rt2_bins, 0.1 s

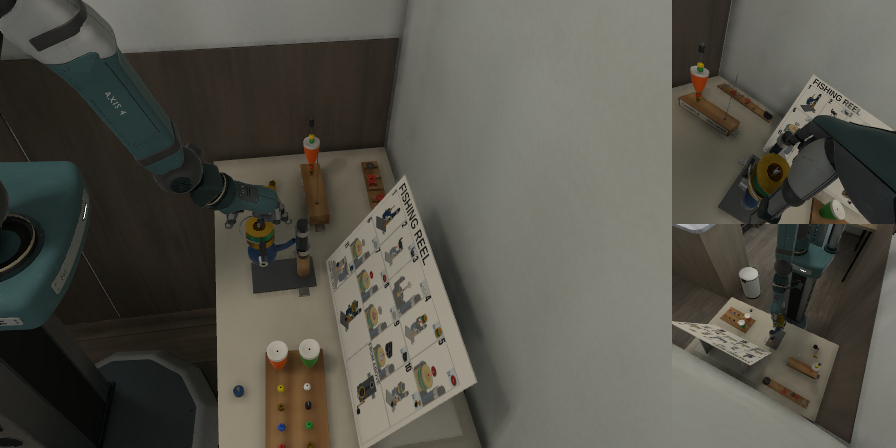R 454 136 195, -1 17 -98, 100 5 0, 70, tips 15 -13 123, 15 101 125, 7 44 74. Base. Camera 529 -512 973, 7 63 -77, 100 -7 4

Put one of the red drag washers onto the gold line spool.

0 128 128 131 128 128 128 74 128 130 128 128 124 129 128 128 128 128 128 128
